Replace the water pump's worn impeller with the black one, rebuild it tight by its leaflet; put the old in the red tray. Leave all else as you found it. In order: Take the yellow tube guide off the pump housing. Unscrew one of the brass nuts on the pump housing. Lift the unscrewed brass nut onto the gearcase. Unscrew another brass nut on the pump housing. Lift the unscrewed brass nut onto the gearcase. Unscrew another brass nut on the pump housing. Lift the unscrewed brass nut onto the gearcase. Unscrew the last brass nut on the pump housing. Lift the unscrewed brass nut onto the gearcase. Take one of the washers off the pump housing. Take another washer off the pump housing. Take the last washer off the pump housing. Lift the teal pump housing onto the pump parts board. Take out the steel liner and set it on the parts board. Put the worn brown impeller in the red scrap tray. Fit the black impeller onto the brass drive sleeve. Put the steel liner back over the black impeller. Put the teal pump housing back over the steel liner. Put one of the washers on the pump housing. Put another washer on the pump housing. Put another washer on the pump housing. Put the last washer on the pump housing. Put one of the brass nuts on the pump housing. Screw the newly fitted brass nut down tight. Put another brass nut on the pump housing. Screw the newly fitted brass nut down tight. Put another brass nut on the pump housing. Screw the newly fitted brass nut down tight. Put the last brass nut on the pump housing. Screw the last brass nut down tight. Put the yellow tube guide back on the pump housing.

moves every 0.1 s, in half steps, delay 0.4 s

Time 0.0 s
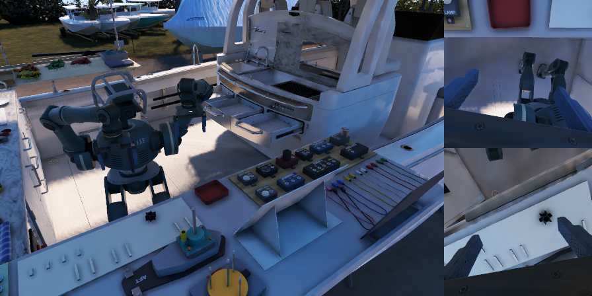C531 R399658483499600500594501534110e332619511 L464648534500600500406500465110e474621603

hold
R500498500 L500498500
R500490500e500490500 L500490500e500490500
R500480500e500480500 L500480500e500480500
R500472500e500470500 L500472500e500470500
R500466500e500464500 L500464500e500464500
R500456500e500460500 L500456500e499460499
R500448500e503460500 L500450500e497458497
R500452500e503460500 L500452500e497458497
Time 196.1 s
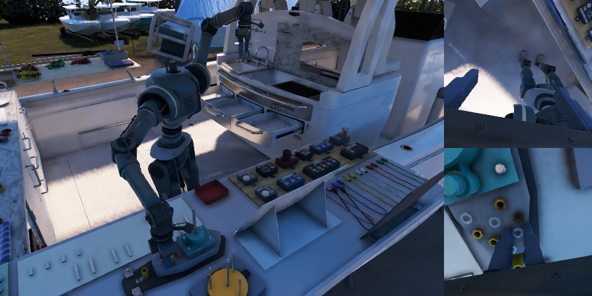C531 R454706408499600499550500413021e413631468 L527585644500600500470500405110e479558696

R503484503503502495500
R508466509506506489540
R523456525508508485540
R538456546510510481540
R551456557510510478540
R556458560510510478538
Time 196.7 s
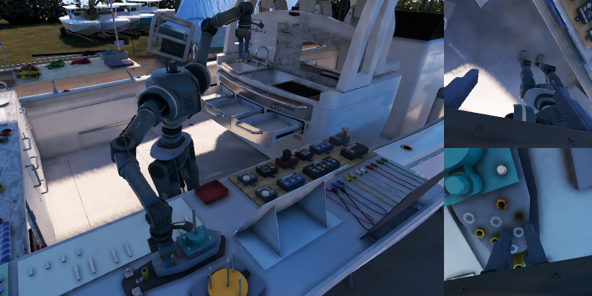C531 R454702409503600502548500412022e411628468 L527585644500600500470500405110e479558696

R559468557511512477500
R558480550511512477500
R550492538510510478500
R538500528508510479500
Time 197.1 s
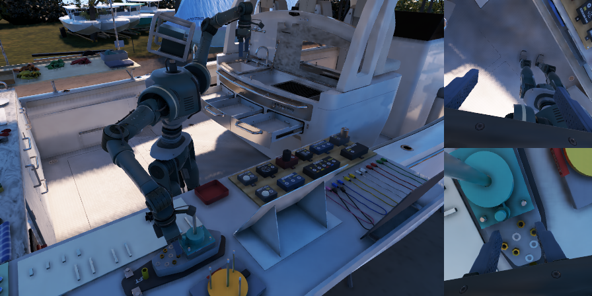C531 R465693421519598508541499409058e406616469 L527585644500600500470500405110e479558696

R522500513504506486500
hold
hold
hold
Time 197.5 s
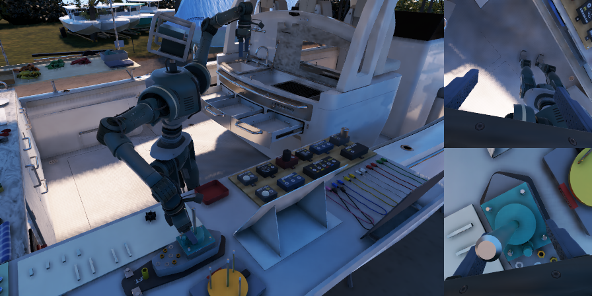C531 R475691430536593512533500405078e404612470 L527585644500600500470500405110e479558696

R499514501
R499526501
R497528500
R499524499501500499500
R500518500
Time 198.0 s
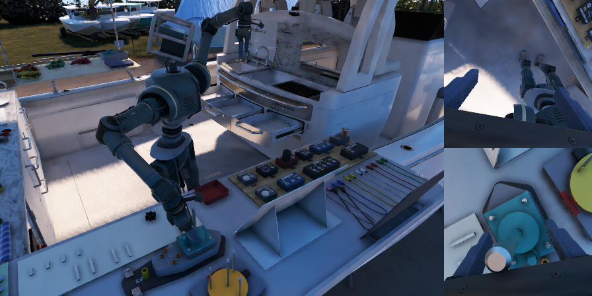C531 R476691430538592512532499405078e404612470 L527585644500600500470500405110e479558696

R500512500
hold
R500502500
R500502500500500500478
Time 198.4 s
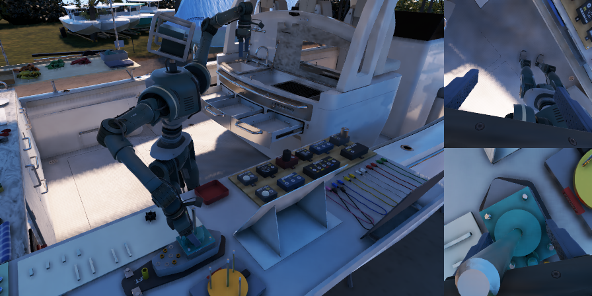C531 R476696430538591513532500405078e405615470 L527585644500600500470500405110e479558696

hold
hold
hold
hold
